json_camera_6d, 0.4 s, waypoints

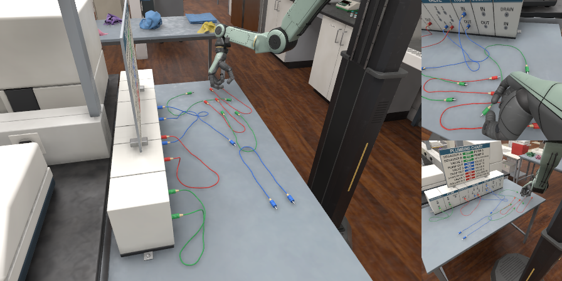R 78 -267 1418, 53 84 9, -85 51 14, 8, tips 22 37 129, 24 76 131, 8 52 89, -13 49 80. Base. Camera 680, 0 -81 -58
{"arm": {"position": [0.078, -0.267, 1.418], "rotation": [-0.073, 0.153, -0.986, -0.845, 0.515, 0.143], "gripper": 0.008, "thumb": [0.022, 0.037, 0.129], "index": [0.024, 0.076, 0.131], "middle": [0.008, 0.052, 0.089], "ring": [-0.013, 0.049, 0.080]}, "base": [0.000, 0.000, 0.000]}

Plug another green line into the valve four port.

{"arm": {"position": [0.066, -0.270, 1.428], "rotation": [0.454, 0.098, -0.885, -0.825, 0.421, -0.377], "gripper": 0.009, "thumb": [0.022, 0.037, 0.129], "index": [0.024, 0.077, 0.131], "middle": [0.008, 0.052, 0.089], "ring": [-0.013, 0.049, 0.079]}, "base": [0.000, 0.000, 0.000]}
